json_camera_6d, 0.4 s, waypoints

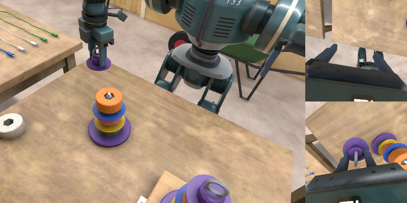R -180 -141 657, -14 69 71, 71 57 -41, 42. L 332 -50 486, -14 69 71, -86 -44 27, 110. Base. Camera 567, 14 -69 -71
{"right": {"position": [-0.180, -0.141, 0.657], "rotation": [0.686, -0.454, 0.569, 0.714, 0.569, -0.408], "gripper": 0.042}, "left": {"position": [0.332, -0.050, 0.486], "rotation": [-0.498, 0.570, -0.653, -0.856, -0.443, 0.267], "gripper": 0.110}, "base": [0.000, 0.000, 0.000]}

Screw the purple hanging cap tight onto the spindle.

{"right": {"position": [-0.141, -0.103, 0.563], "rotation": [0.306, -0.654, 0.692, 0.942, 0.314, -0.119], "gripper": 0.032}, "left": {"position": [0.332, -0.050, 0.486], "rotation": [-0.498, 0.570, -0.653, -0.856, -0.444, 0.266], "gripper": 0.110}, "base": [0.000, 0.000, 0.000]}
